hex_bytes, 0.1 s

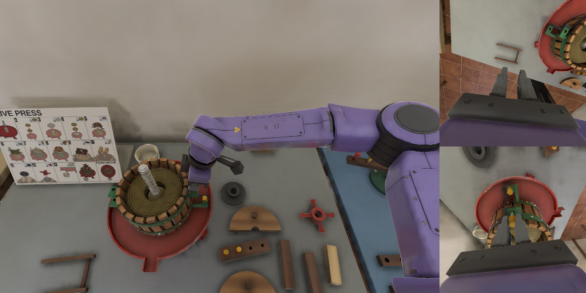R -72 531 284, -24 97 0, 0 0 -100, 15. L -461 392 145, 0 100 0, 99 0 17, 24. Base. Head 0 52. Camera 754, 0 79 62, 100 0 0

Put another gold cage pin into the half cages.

813809827800800800FE7800800800800800800BDF800800800800800
